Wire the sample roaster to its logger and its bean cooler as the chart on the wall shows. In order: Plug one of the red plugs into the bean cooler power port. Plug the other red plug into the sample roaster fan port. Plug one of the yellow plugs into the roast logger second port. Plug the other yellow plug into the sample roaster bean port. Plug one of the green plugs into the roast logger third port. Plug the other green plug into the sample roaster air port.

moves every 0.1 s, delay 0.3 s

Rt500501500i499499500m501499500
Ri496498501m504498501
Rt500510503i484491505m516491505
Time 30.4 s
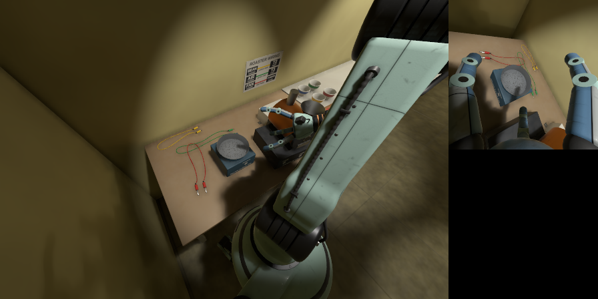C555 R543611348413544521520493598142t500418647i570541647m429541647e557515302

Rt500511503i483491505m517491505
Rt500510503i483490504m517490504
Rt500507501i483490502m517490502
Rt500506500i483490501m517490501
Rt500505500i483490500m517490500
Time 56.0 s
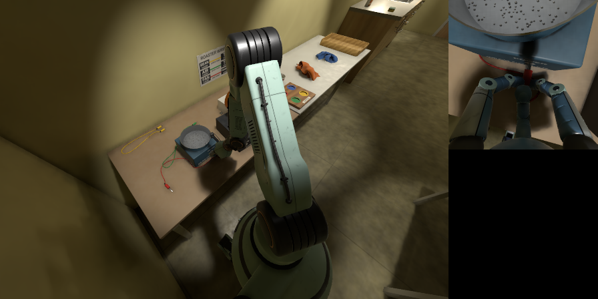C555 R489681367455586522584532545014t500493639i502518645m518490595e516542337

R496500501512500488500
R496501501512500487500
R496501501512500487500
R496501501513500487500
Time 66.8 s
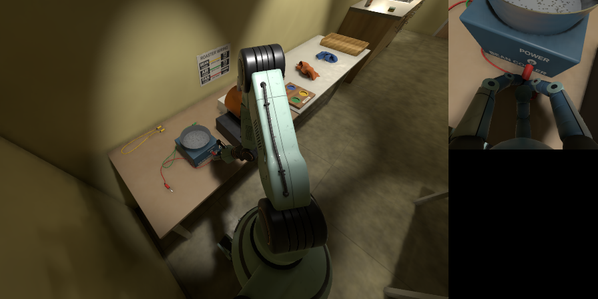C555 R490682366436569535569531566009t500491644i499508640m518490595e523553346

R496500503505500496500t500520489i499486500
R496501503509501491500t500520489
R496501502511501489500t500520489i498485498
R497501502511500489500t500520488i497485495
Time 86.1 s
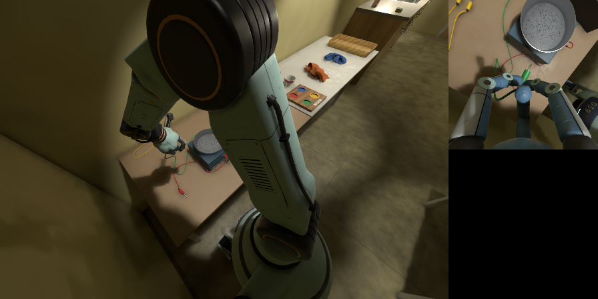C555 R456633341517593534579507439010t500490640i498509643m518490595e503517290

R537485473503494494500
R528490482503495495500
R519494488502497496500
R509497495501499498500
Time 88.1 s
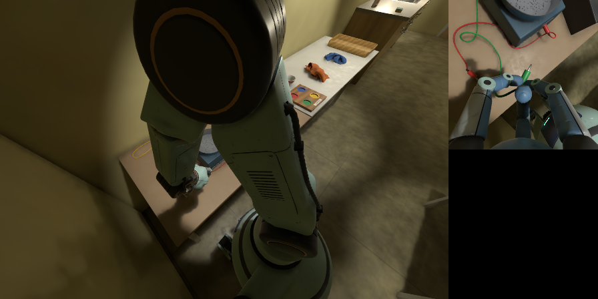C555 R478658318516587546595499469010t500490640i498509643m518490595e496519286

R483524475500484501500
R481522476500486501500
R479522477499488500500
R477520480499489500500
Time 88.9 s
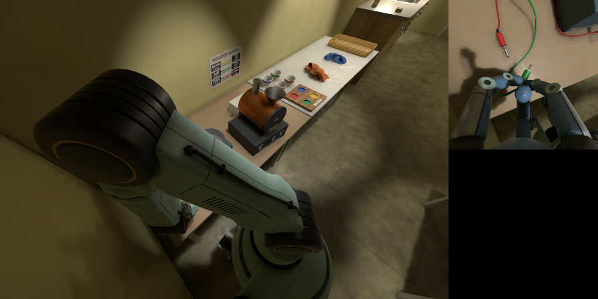C555 R462677299497587549600499506010t500490640i498509643m518490595e471536276

R479514488499491501500
R486513492499495501500
R493513497
R498512499
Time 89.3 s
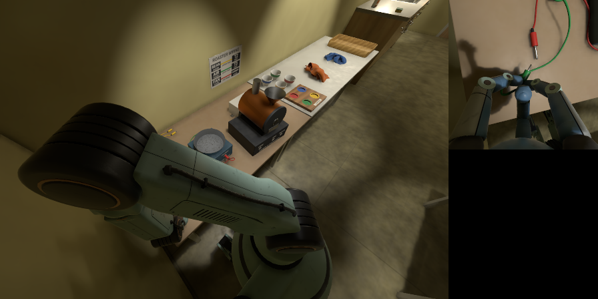C555 R451684294489587547597500523010t500490640i498509643m518490595e465543272

R500511500
R501507500
R500502500
hold
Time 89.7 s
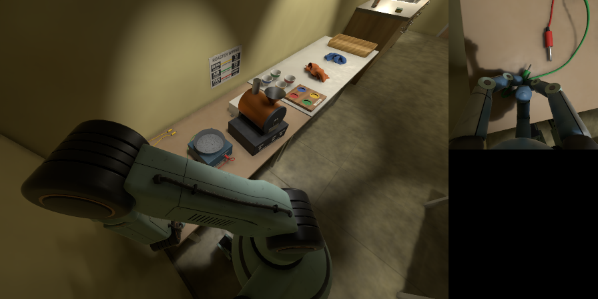C555 R449689293488588547597500525010t500490640i498509643m518490595e461548271

hold
Rt500493499i501490498
Rt500492500i500490496
Rt500492501i499489496
Rt500493500i499490495
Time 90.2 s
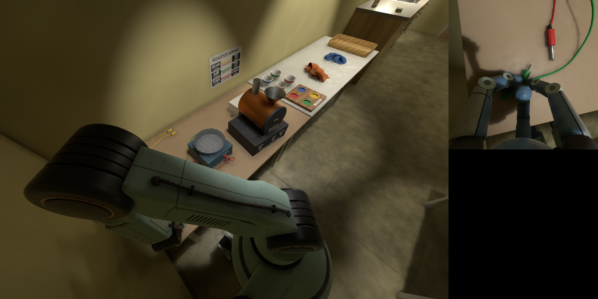C555 R449690293488588547597500525011t500489640i498509643m518490595e460549271

Rt500493500i500490497
Rt500493500i502492499
Rt500493499i503499502
Rt500493499i501505503
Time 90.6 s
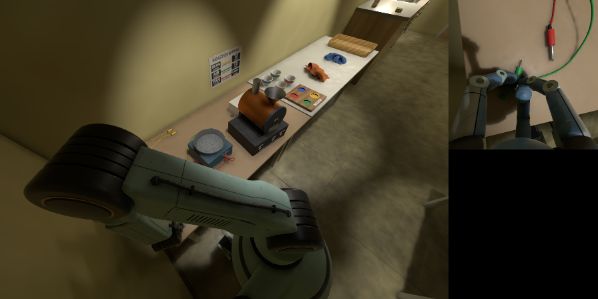C555 R449690293488588547597500525015t500477641i499496638m518490595e460549271

Rt500491500i500507503
Rt500494500i500506502
hold
hold
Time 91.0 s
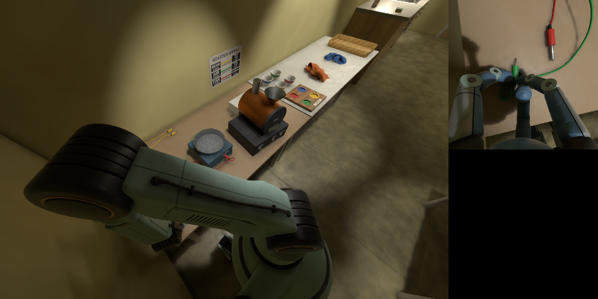C555 R449690293488588547597500525021t500468640i501497641m518490595e460549271

hold
R501490497t500501500
R501480495500499500500
R500475496501496500500
R499476499502493499500
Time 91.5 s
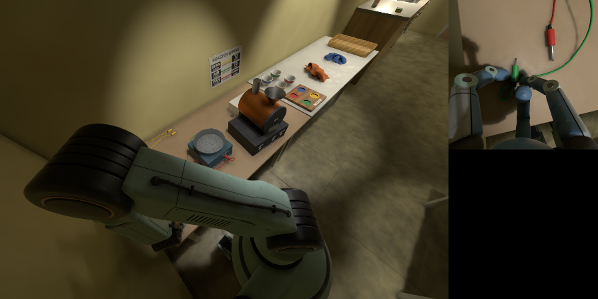C555 R449689292488588547597500525022t500465640i501500642m518490595e461547271

R494478505503486498500
R490480511504480497500
R488483514505476496500
R486487515505475496500
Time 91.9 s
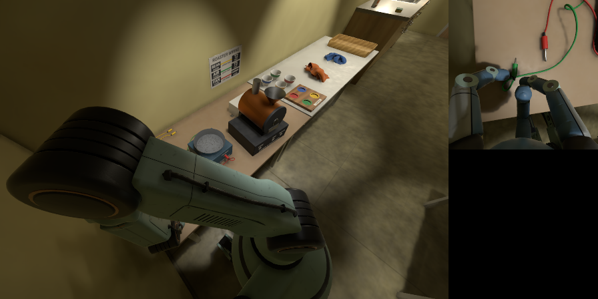C555 R449679291484587547594499533021t500466640i501500642m518490595e469538271

R484489514504474495500
R483490513504474495500
R482492514504473495500
R482493513504474494500
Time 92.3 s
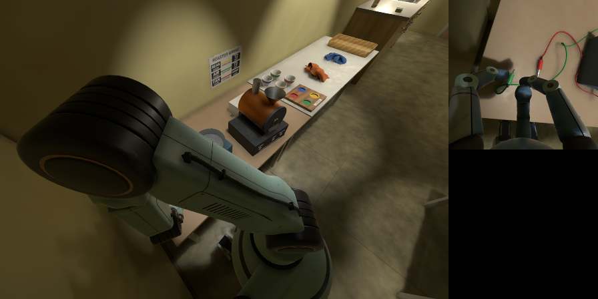C555 R443672297473585546576490564021t500466640i501500642m518490595e474533277

R481494513503475493500
R479494514501475493500
R479494514500475493500
R480492515499476493500
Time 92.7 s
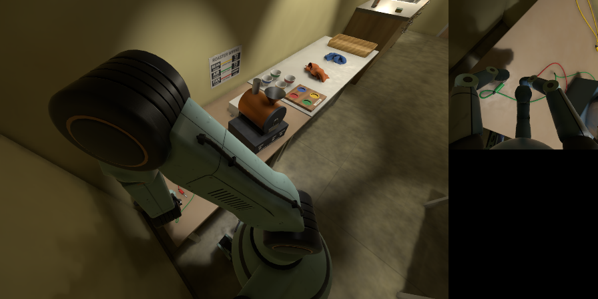C555 R435668303464585538543479588021t500466640i501500642m518490595e478530283

R481490515498476493500
R483489514497476494500
R486488514496475495500
R490487514496474496500
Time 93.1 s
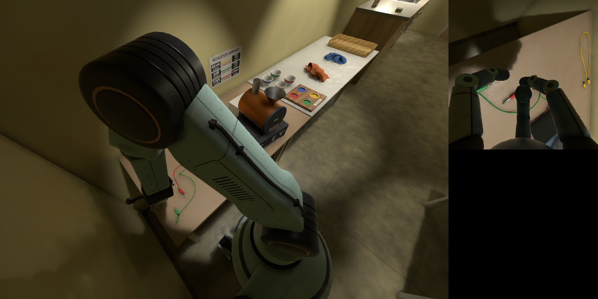C555 R426665309462589524505476597021t500466640i501500642m518490595e483529290

R496485514496474498500
R502485514496474499500
R508487513496473499500
R513490512497472499500
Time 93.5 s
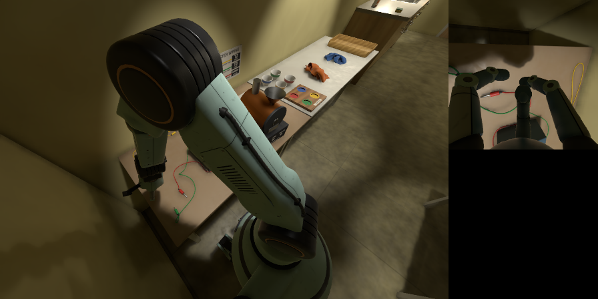C555 R421660315463593505466482592021t500466640i501500642m518490595e487528296

R515494509498472499500
R516497507498470499500
R515502504497470499500
R514506502497470498500
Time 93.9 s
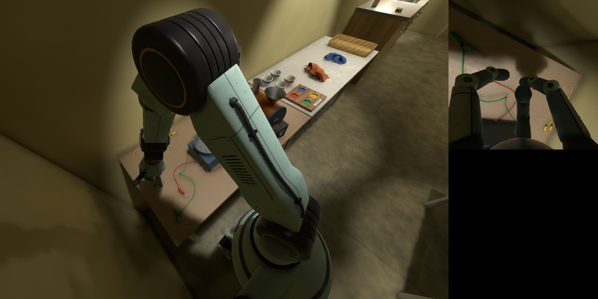C555 R425654320467593486431486571021t500466640i501500642m518490595e491527302

R512511500497469498500
R510514499497469498500
R509517498497468497500
R508519498497469497500
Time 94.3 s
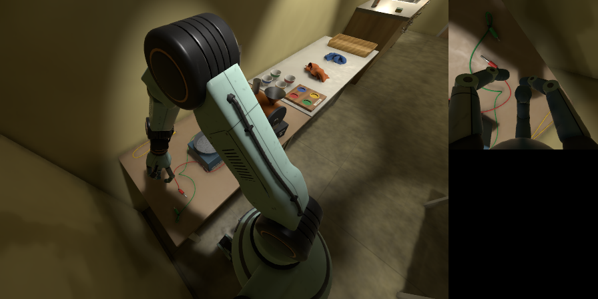C555 R432656321479593470406490533021t500466640i501500642m518490595e489532307

R507523497497468496500
R506525497496468496500
R505527497496468495500
R503528497496470495500
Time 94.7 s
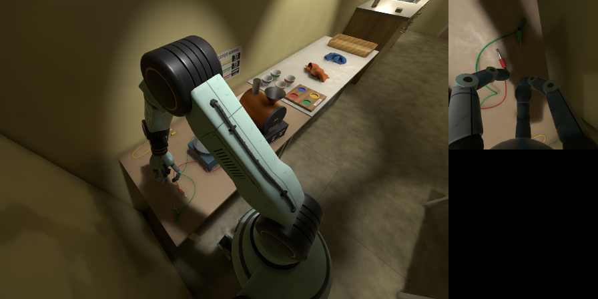C555 R437664320500592460401494486021t500466640i501500642m518490595e481542312

R502526497497473496500
R501524497497476496500
R501517498498483497500
R500512499499489498500
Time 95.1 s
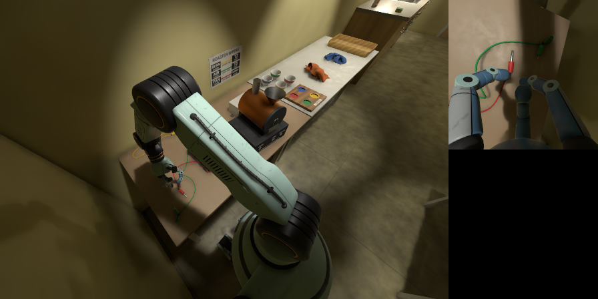C555 R439676319526588461419498442021t500466640i501500642m518490595e470556313

R500506500500494499500
hold
R500500499500500500500
hold
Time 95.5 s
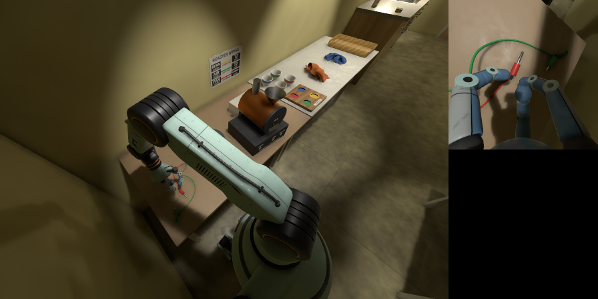C555 R440682318539586466434500425021t500466640i501500642m518490595e465563312

R500500500
hold
R501504499
R503511498
R504515498
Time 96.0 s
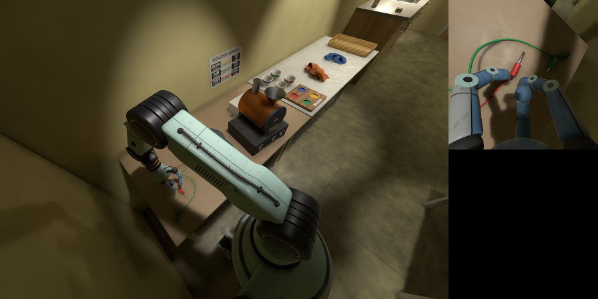C555 R440683318539586466435500424021t500466640i501500642m518490595e465563312

R503515499
R502513499
R502511500
R501508501
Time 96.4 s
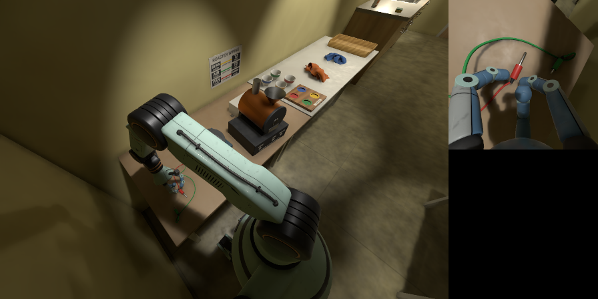C555 R441688317539586466435500424021t500466640i501500642m518490595e464567313

hold
R500501500
Ri498500499
hold
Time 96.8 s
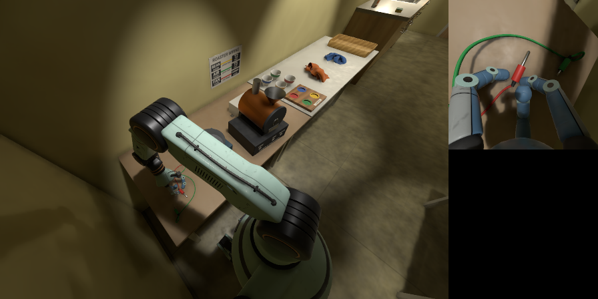C555 R442692318539586466435500424021t500466640i502500642m518490595e463569313

Rt500508499i497500499
Rt500510501i496500498
Rt500510501
Rt500510500
Rt500512498i496500498
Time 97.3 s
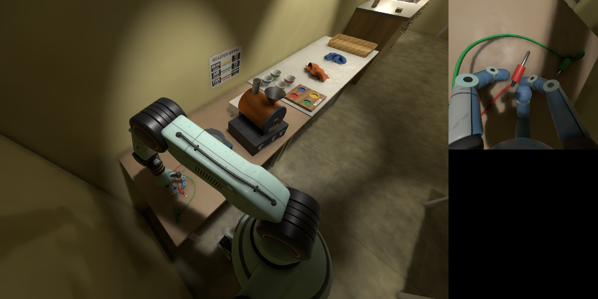C555 R442692318539586466435500424017t500472640i501500641m518490595e463569313

Rt500514496i497498499
Rt500515494i498494498
Rt500515494i500490498
Rt500515494i499489498
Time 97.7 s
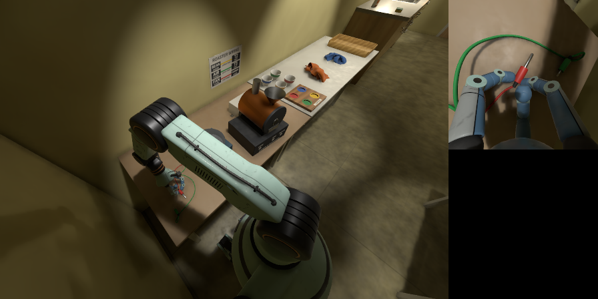C555 R442691318539586466435500424015t500478641i499504641m518490595e463569313

Rt500515494i498489497
Ri496488495
hold
hold
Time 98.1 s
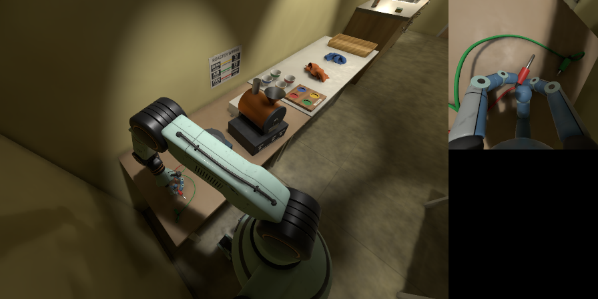C555 R442691318539586466435500424014t500482641i500506643m518490595e464569313

R500499499
R499495499
R499491499
R500488500
